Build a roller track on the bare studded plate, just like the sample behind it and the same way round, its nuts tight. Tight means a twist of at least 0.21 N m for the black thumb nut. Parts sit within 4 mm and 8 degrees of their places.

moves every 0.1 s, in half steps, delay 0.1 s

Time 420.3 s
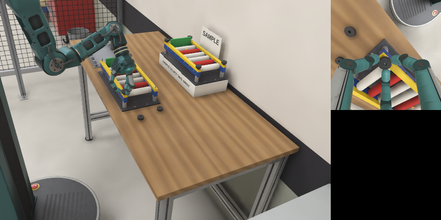C535 R466668521499600500431500572027t500477653i518510652m481511653e406625492

R522476479500490498500
R542498458500486500500t500496500m495503501
R552532448500482500500
R554558447500482500500i501501500
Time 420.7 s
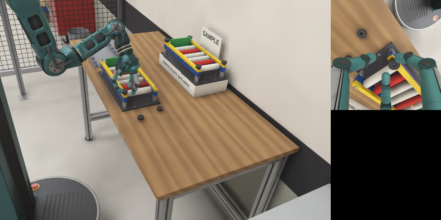C535 R472665516500600500425500567044t500469652i525514652m474515652e407625491

R550570448500482500500
R545566453500484498500
R535554464500486498500
R527540474500490498500
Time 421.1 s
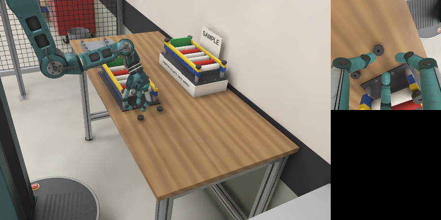C535 R482679505499600500418499557044t500469653i526515652m474515653e408625488

R515522486
R505508495
hold
hold
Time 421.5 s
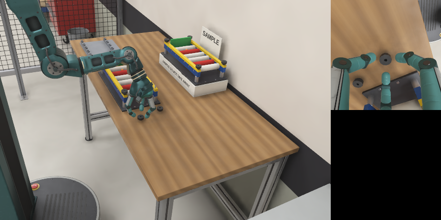C535 R485683502499600500416499554044t500469653i526515652m474515653e410624487

R500506500t500503500i498499501m503498500
R500514500t500505500i497498501m505497500
R500524500t500505500i496498500
R500528500t500505500i495497500m505497500
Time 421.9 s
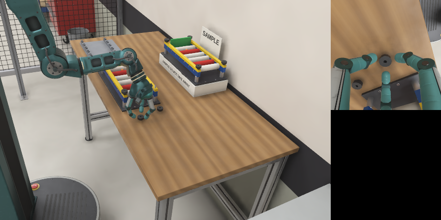C535 R485685502500600500416500554038t500473652i524514653m477514653e410624487

R500520502t500505500i495497500m505497500
Rt500505500i495497500m505497500
R500500500t500505500i495497500m505497500
Rt500505500i495497500m505497500
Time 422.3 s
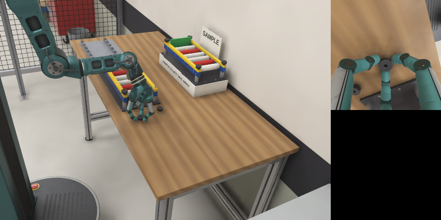C535 R485689503500600500416500554026t500478653i519511653m482511653e410624487

Rt500501499i498499499m502499499
Rt500505497i493496496m507496496
Rt500509496i488493493m512493493
Rt500511495i486492492m515491492
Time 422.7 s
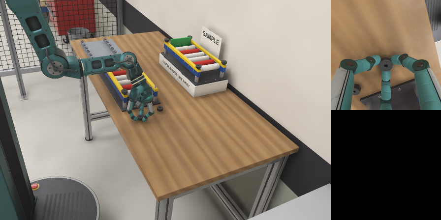C535 R485689502500600500416500554023t500480652i517510653m483510653e410624487

hold
hold
R501476504500496500500
R505450513500490500500
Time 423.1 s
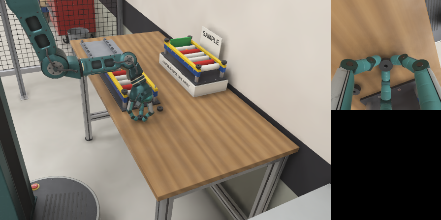C535 R485688502499600500416500554022t500480652i517510652m484509652e410624487

R514432536500472500500
R524426562500454500500
R532430583500440500500
R536438592500434500500
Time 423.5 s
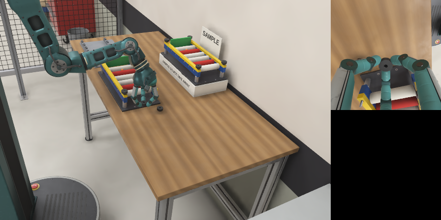C535 R489673512500600500405500531022t500480652i517510652m484509652e412624489

R539448596500430500500
R537460594502430502500
R529484576502444502500
R522504553502462500500
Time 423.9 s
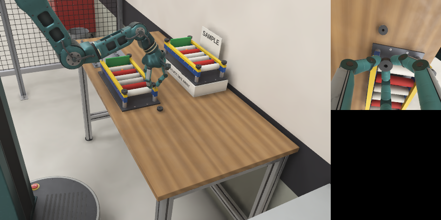C535 R497663533500600500402500481022t500480652i517510652m484509652e422619497

R510510527502480500500
hold
R500500498
hold
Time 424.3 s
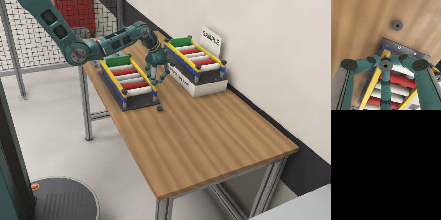C535 R498665538500600500405500468022t500480652i517510652m484509652e426617499

hold
hold
hold
R502502500
hold
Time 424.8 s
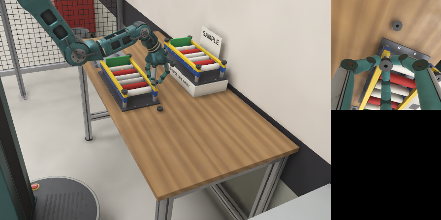C535 R499665537500600500405500469022t500480652i517510652m484509652e425617499

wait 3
R498502500
R498504500
R500508500
R500508500
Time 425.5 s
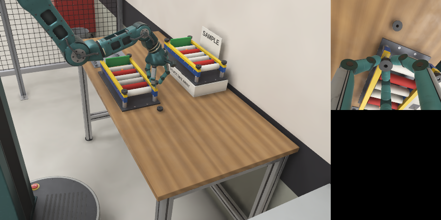C535 R499666537500600500405500469022t500480652i517510652m484509652e425617499

R500508500
R500506500
hold
hold
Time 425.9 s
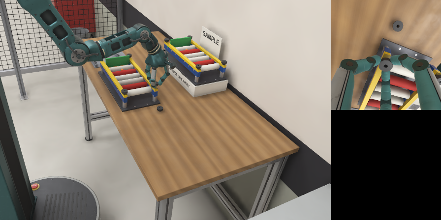C535 R499667537500600500405500469022t500480652i517510652m484509652e425618499

hold
R500504500
R500506500
R500506500
R500506500500506500500
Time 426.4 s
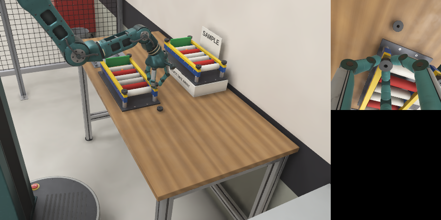C535 R499668537500600500405500469022t500480652i517510652m484509652e425618499

R500504500500538500500
R500500500500572500500i488492494m514491492
R500500500500588500500
R500500500498592500500
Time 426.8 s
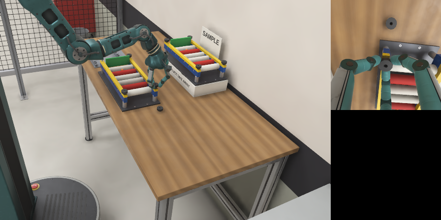C535 R499669538499600501400499504022t500480652i516510652m484509652e426617501

R500500500498592500500m514491492
R500498500498586500500i488492494m513491493
R500498498498554500500i488492494m513491493
Ri488492494m513491493
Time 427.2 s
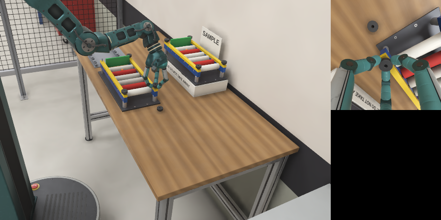C535 R499669538500600500422500562022t500480652i517510652m484509652e431611509

R500498498500502500500i488492494m513491493
Ri488492494m513491493
Rt500508497i491494496m510493495
Rt500503499i497498499m504497498
Rt500499500i501500500m499500500
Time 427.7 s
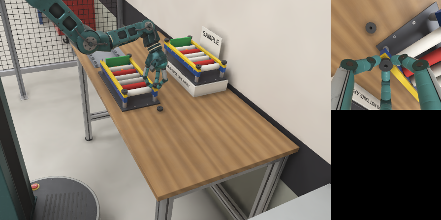C535 R499669538500600500424500565023t500480652i517510652m483510653e432610510

R498500498t500499500i501501500
Rt500498500i502501500m499501500
R500500500t500498500i502501500m499501500
Rt500494500i505503500m495503500
Rt500489500i510506500m489507499
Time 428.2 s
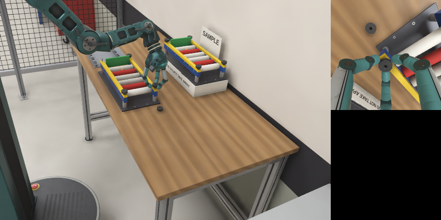C535 R499669537499600500424500565028t500477652i519511653m481511653e432610510

Rt500490500
Rt500493500i507504500m493504500
hold
hold
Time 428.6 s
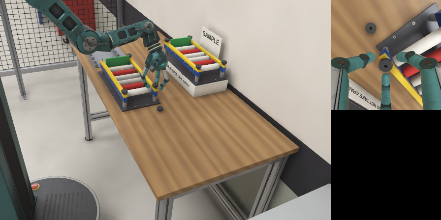C535 R499669537499600500424500565050t500467652i528516653m471517652e432610510

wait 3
R500502500
R495502497
R470500484
R449498472
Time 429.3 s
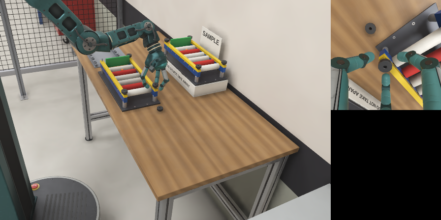C535 R498669537500600500424500565052t500466652i529517653m470517653e432611509

R477500468500500498500
R519500475
R534500489
R534500495
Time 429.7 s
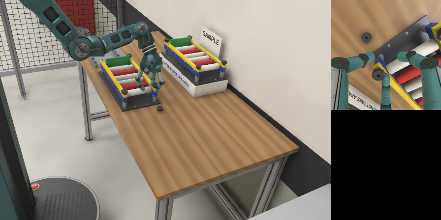C535 R494669532500600500423500564054t500466652i529517653m466519653e427615505

R532502487m506496498
R529502475m509495498
R521502467m510494498
R516500468m512493497
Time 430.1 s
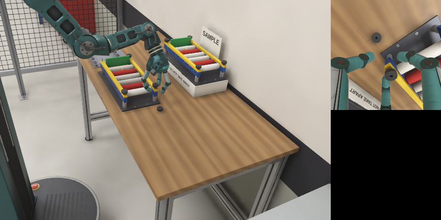C535 R501669530501600500424500565057t500466652i529517653m463521654e431613505

R517500492m513493497
R520500526
R490500557500500500500m499501501
R450502564m496503501
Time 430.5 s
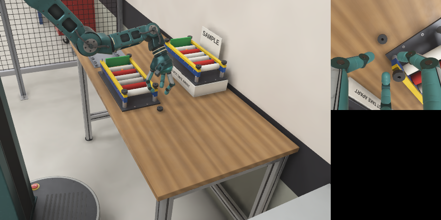C535 R504669531500600500424500565047t500466652i529517653m476514651e435610506

R433502521
R441498474m497502501
R480498463
R519500475
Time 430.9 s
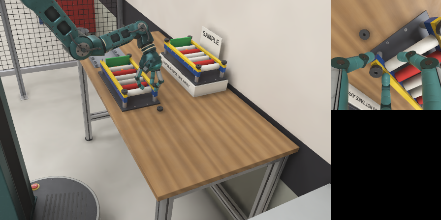C535 R492669533501600500424501565051t500466652i529517653m471517652e427615506

R535502492
R536502496
R532502487m506496499
R527502476m508495498
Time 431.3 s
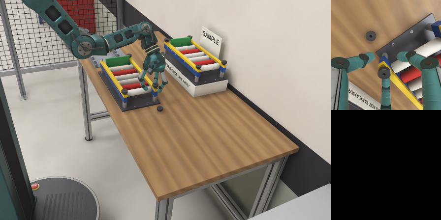C535 R498669532500600500423500564056t500466652i529517653m464521654e429614506

R521502465m510494498
R515500466m512493497
R519500492m513493497
R520500526m509495497
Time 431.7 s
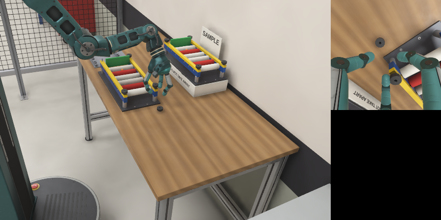C535 R503669526500600500424500565051t500466652i529517653m471517652e432613504

R490500557m499500500
R450502564m496502501
R433502521m495503502
R441498474
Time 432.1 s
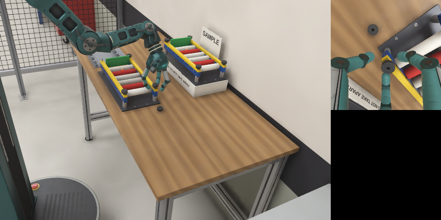C535 R498669537500600500424500565049t500466652i529517653m473516652e432611509

R480498463
R519500475
R535502492
R536502496
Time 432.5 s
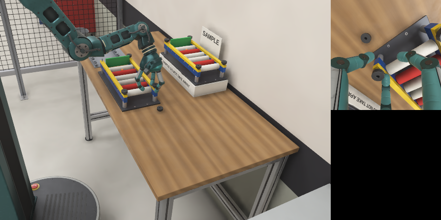C535 R494669532500600501423499564054t500466652i529517653m467519653e427615505

R534502487
R529502475m508496498
R523500464m510494498
R515500466m512493497
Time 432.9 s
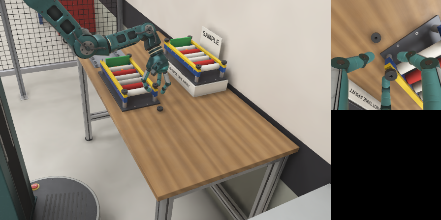C535 R501669530500600501424500565057t500466652i529517653m464521654e431613505

R517500492m512493497
R520500528m506496498
R492500557m499501501
R452502563m496502501
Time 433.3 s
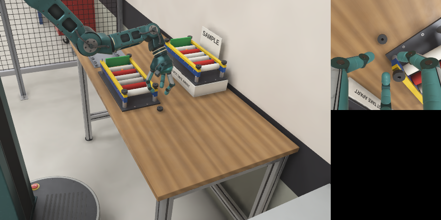C535 R505669531500600500424500565048t500466652i529517653m475514651e435610506

R433502521
R439498474m497502501
R477500462
R519500475
